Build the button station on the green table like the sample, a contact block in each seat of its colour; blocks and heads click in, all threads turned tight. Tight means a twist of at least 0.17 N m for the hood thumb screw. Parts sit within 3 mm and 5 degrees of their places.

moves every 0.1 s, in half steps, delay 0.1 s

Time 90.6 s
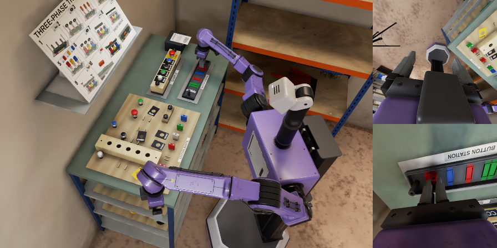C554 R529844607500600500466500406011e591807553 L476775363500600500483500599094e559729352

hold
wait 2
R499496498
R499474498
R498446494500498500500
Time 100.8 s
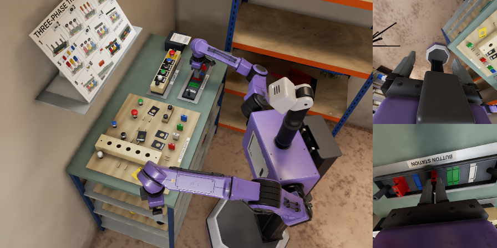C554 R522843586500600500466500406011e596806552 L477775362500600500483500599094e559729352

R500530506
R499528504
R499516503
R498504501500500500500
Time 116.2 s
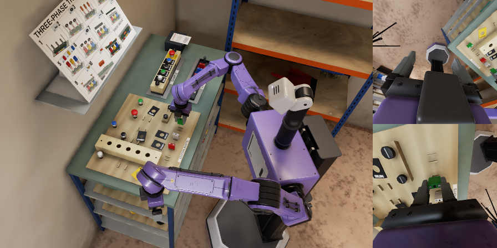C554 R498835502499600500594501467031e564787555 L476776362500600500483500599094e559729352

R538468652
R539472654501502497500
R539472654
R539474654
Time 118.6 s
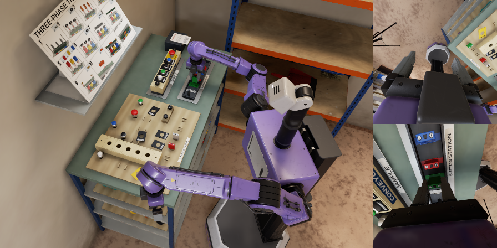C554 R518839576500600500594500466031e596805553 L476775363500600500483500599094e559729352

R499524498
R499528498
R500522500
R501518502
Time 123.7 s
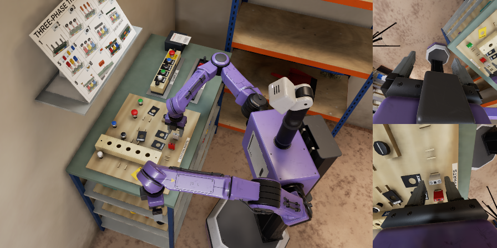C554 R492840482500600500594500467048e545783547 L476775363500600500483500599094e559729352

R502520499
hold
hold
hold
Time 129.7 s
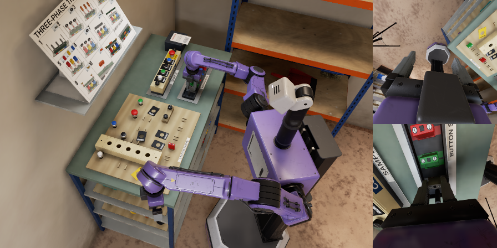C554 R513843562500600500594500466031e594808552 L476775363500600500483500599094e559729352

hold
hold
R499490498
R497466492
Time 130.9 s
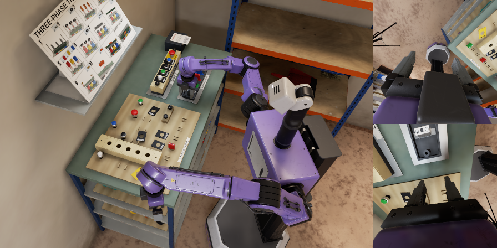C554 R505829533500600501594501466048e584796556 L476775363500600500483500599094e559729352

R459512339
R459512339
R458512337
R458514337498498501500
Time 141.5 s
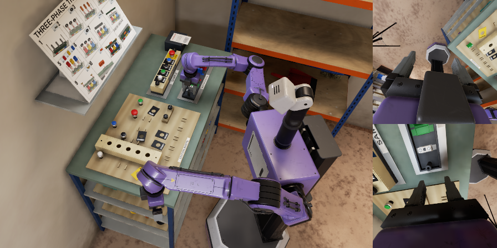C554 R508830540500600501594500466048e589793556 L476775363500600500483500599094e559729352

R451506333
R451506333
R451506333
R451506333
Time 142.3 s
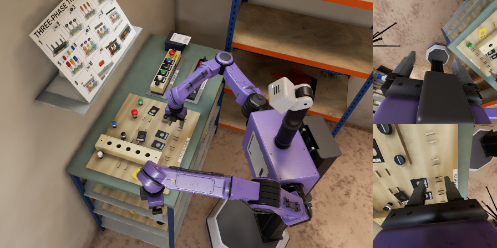C554 R491832486500600501594500466048e547783548 L476775363500600500483500599094e559729352

R451506333e381480389
R451506333e392486379
R451506333e403490366
R451506335e418492361
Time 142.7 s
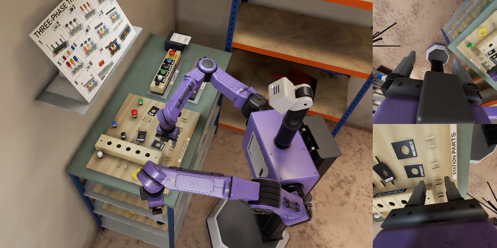C554 R482833458501600501594500466048e525779530 L476775363500600500483500599094e559729352

R454510344e433500360
R459514358e450502369
R467520387e464514390
R476522417e479514421
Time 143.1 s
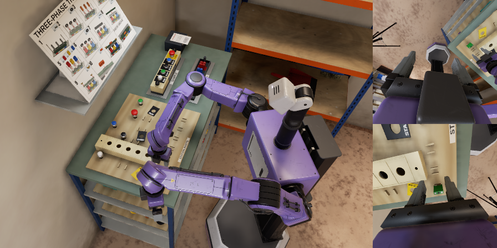C554 R474834432501600501594500466048e512778507 L476776362500600500483500599094e559729352

R484518453
hold
hold
hold
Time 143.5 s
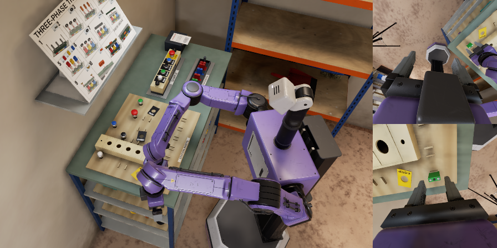C554 R471837422500600500594500466048e509780496 L476776362500600500483500599094e559729352

hold
hold
hold
R500516500
R500532500500498500500
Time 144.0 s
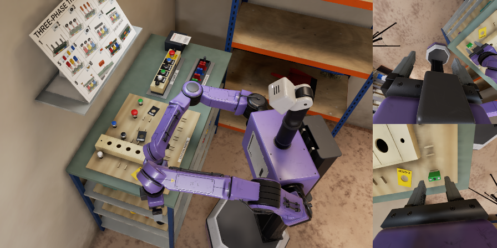C554 R471838422500600500594500466048e509780496 L476776363500600500483500599094e559729352

R503540501
R500532500
R500520500
hold
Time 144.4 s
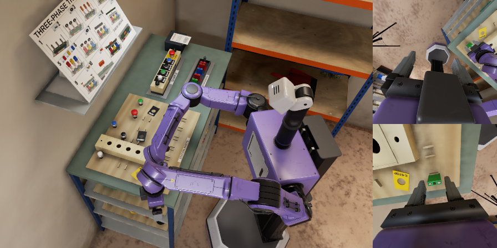C554 R471843422500600500594500467048e509782496 L476776363500600500483500599094e559729352

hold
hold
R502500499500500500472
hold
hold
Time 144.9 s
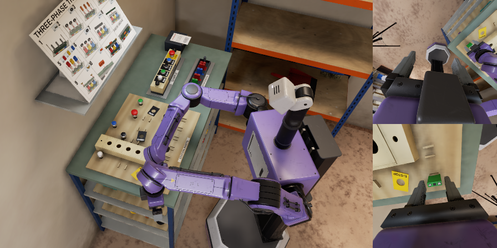C554 R471844422500600500594500467036e509783496 L476775363500600500483500599094e559729352

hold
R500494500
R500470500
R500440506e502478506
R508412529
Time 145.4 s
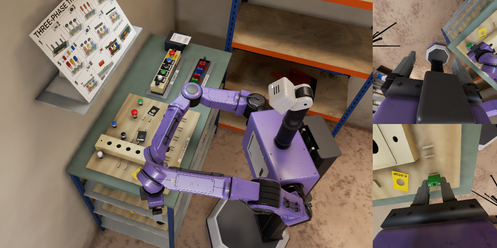C554 R471843422500600500594500467031e509782496 L476776363500600500483500599094e559729352

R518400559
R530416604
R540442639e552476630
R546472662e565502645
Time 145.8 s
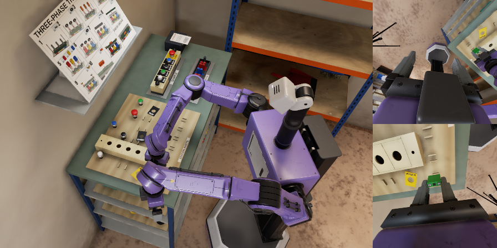C554 R473828429499600500594501467032e512775505 L476776362500600500483500599094e559729352

R551490671e580516646
R551500673e595522641
R551502673e608522630
R553504672e619530617
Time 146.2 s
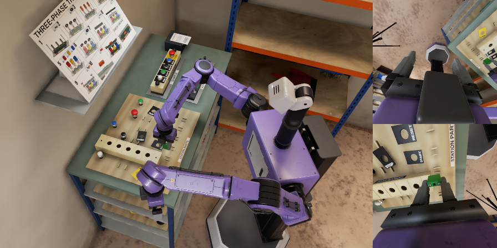C554 R481824457499600499594501467031e525776529 L476776363500600500483500599094e559729352

R551504673e630536605
R551504673
R551504673
R551504673
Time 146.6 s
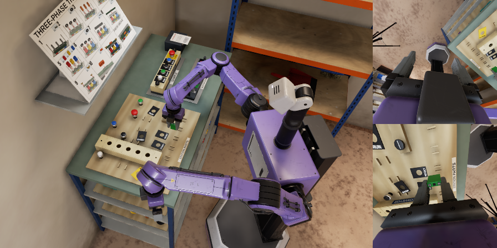C554 R490825486499600499594501467031e546781548 L476776363500600500483500599094e559729352

R551504673
R551504673501502497500
R551504673e627536517
R551504673e615532507
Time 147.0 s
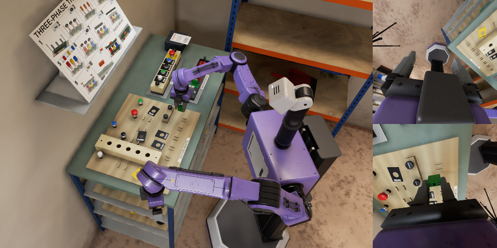C554 R499825514499600499594500467031e570789556 L476775363500600500483500599094e559729352

R551504673e595528499
R550506669
R548508661
R544512646
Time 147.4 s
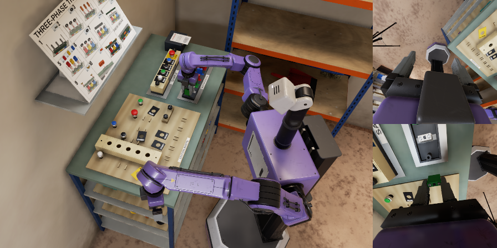C554 R507826542500600499594500466031e587794556 L476775363500600500483500599094e559729352

R538516627
R530522600
R524526574
R514526546
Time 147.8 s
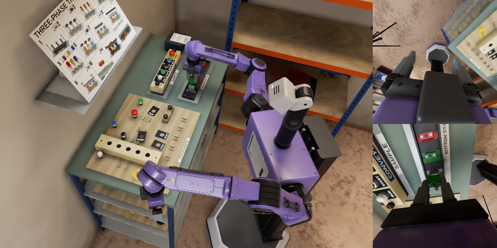C554 R514828564500600499594500466031e594798555 L476775363500600500483500599094e559729352

R509520525
R503512509
hold
hold
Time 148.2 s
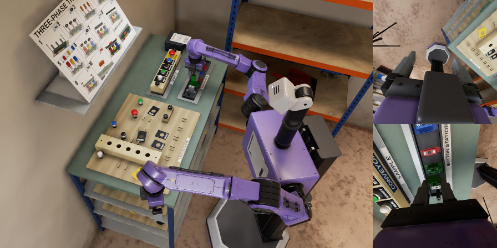C554 R516832570500600500594500466031e595800554 L476775363500600500483500599094e559729352

hold
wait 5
R500518500
R500536500
R501552502e506530492
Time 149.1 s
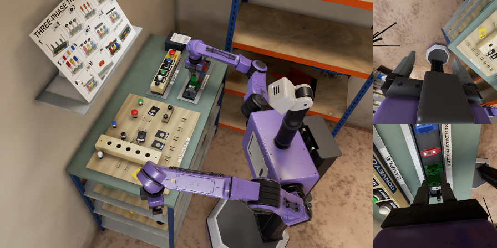C554 R516833570500600500594500466031e595801554 L476775363500600500483500599094e559729352

R500554500
R500544500
R500532500
R501524502
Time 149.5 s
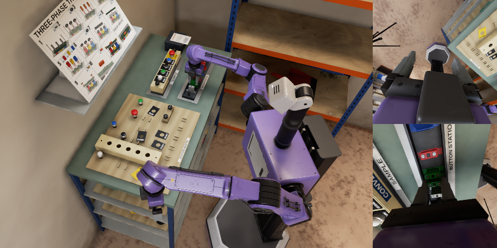C554 R516842571500600500594499466031e596805553 L476775363500600500483500599094e559729352

R501520502
R499524504499502498500
R500530506
hold
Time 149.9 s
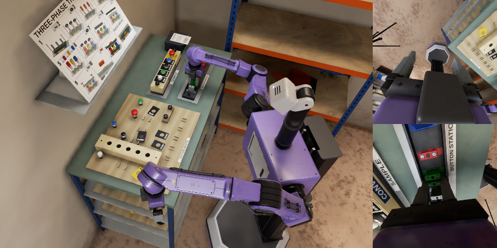C554 R516843571500600501594500466031e596806552 L477775362500600500483500599094e559729352

R500528506
R501516504
R501504502500500500500
R500502500
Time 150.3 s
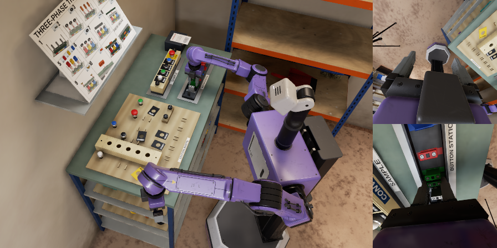C554 R516843571500600500594500466031e595806553 L477776362500600500483500599094e559729352

hold
hold
hold
hold
R501502502500500500540
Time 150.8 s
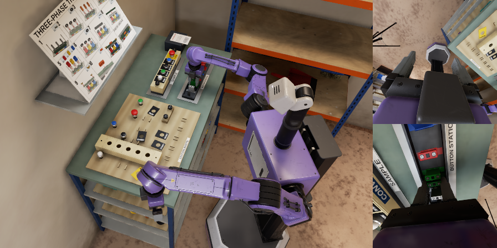C554 R516843571500600500594500466031e596806553 L476775362500600500483500599094e559729352

R501502502500500500540
R500500500500500500540
R500498500500500500515
R499494498
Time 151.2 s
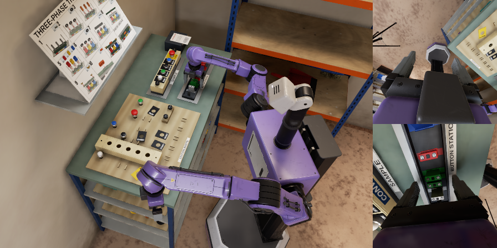C554 R516844571500600500594500466086e596806552 L476775363500600500483500599094e559729352

R494474489500496500500
R483450476500490500500
R461436444500478500500
R438440412500464500500
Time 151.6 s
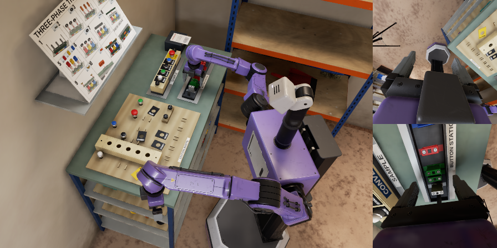C554 R514839569500600500595500469086e595804553 L476775363500600500483500599094e559729352

R416458381500452500500
R405476366500446500500
R400490357499442498500
R399498355498442501500
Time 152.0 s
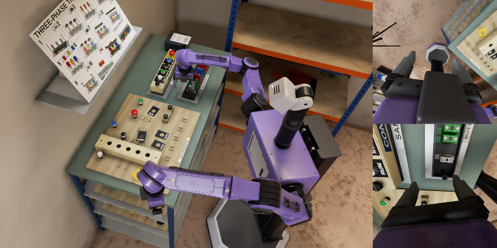C554 R500832550500600501600500495086e584797556 L476775363500600500483500599094e559729352

R398500353498440501500
R398502353498440501500
R398502353498440501500
R398504353499442503500
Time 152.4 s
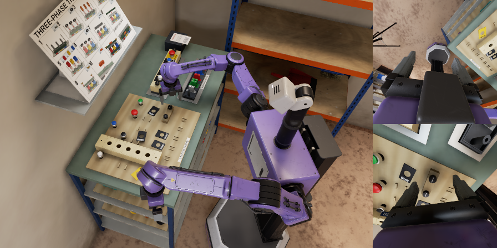C554 R483832525501600500596499530086e564788555 L476775363500600500483500599094e559729352

R396504352499442503500
R396502352499440503500
R396502352499440503500
R396502352499440503500
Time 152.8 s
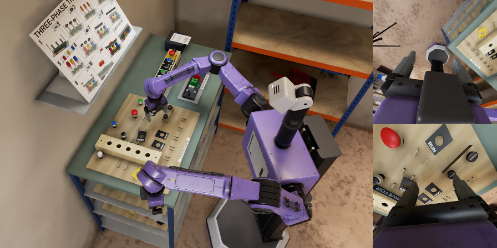C554 R466832501501600500580499560086e541777544 L476775363500600500483500599094e559729352

R396504354499442503500e388492374
R396504354499442503500e399506361
R403508362499444503500
R412510376499450503500
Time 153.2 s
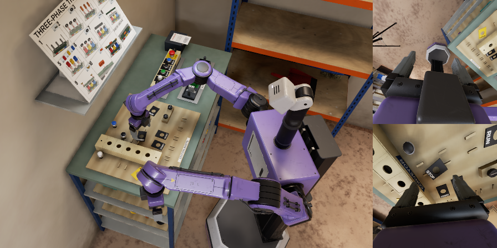C554 R448833477501600500555499583086e521774523 L476775363500600500483500599094e559729352

R430518402499460503500
R448522429499472503500
R469518460499482503500
hold
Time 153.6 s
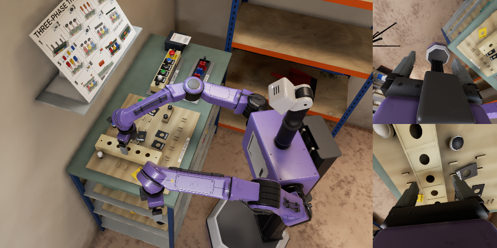C554 R437836461501600500535499594086e511778501 L476776362500600500483500599094e559729352

R493502498
hold
hold
hold
hold
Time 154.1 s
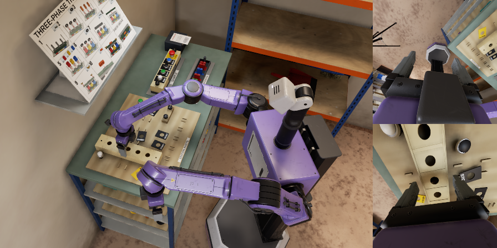C554 R435837460501600500533500595086e510779498 L476775363500600500483500599094e559729352

R498518501
R498536501
R498544501
R498538501
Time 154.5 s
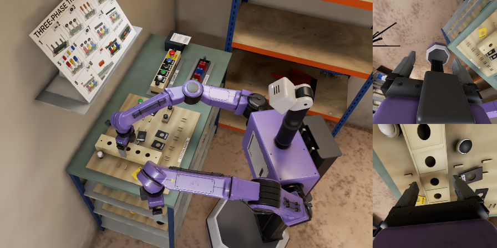C554 R435839460501600500533500595086e510780498 L476775363500600500483500599094e559729352

R500524500
hold
hold
hold
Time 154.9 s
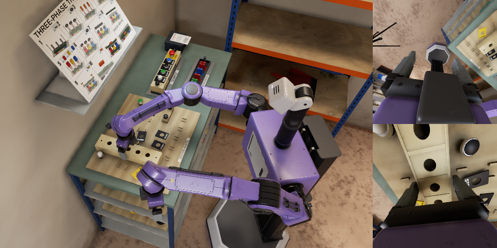C554 R435844460501600500533500595086e509782497 L476776363500600500483500599094e559729352

hold
R500500500500500500474
hold
hold
hold
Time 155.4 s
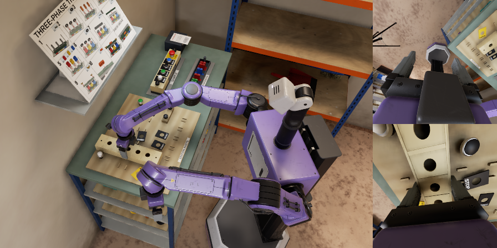C554 R435844460500600500533500595071e509782497 L476776363500600500483500599094e559729352

R500494500
R500470500
R501440502e503478503
R505400507501502502500e503462508
R512376517500506500500e513450519
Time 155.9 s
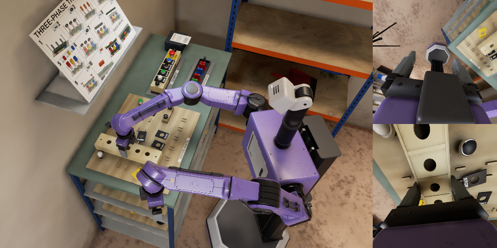C554 R435840460500600500533500594072e510780498 L476776363500600500483500599094e559729352

R532374550500518500500e525444559
R557392584500530500500e541444600
R575426620500542500500
R588456637499546498500
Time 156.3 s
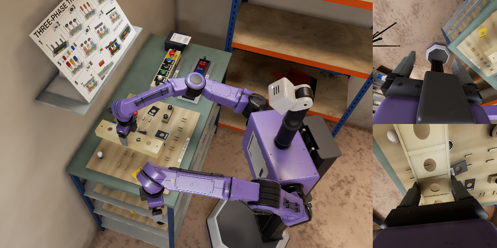C554 R439821466499600500541500591072e513771506 L476776362500600500483500599094e559729352

R595482645499550498500
R597494644499550498500
R596500642499552498500
R596500642501552497500e604534606
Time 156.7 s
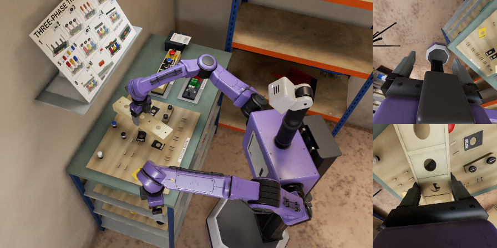C554 R454815489499600500564501577072e528768530 L476775363500600500483500599094e559729352

R597500644501552496500
R595502647501552497500
R595502645499552498500
R595502645499552498500
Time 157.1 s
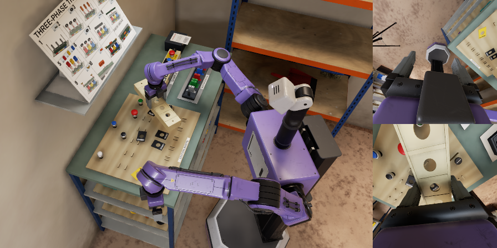C554 R470815513499600500584501554072e546775547 L476775363500600500483500599094e559729352

R594500643499552498500
R595502645501552497500
R595502645501550497500
R595502645501552497500e582558512
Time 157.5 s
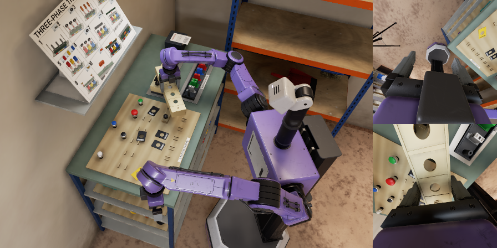C554 R486815537499600500596501526072e564787555 L476775363500600500483500599094e559729352

R595502645499552498500e583538507
R595504645501552497500e584514505
R593508641501550497500e584496503
R589516634501548497500e572490500
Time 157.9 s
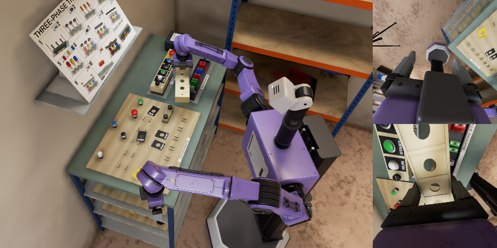C554 R501816561499600499600501497072e578796556 L476776363500600500483500599094e559729352

R576530615502542499500e563496497
R561542595502534499500e545510495
R542552566502524499500
R527554541502514499500
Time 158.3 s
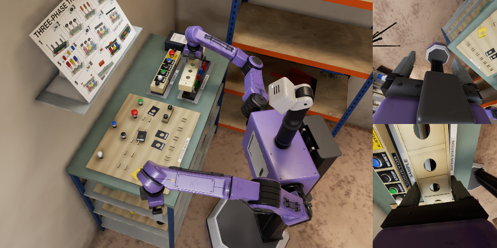C554 R515820581500600500596500472072e589795556 L476775363500600500483500599094e559729352

R514544521
R507530508
R503514503500502500500
hold
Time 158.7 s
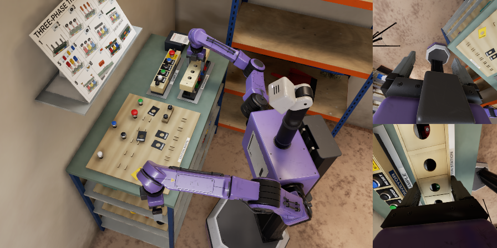C554 R518828587500600500594500466072e592799555 L476775363500600500483500599094e559729352

hold
hold
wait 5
R513504495
R523512492
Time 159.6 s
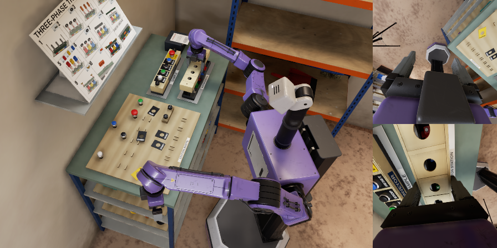C554 R519829587500600500594500465072e592799555 L476775363500600500483500599094e559729352

R523522492
R513528495
R504534499
R500538500
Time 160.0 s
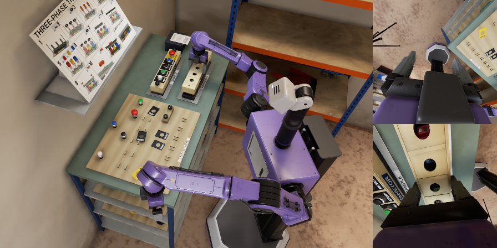C554 R522832586500600500594500465072e595801554 L477775363500600500483500599094e559729352

R500532500
R500522500
R502516499
R502512499
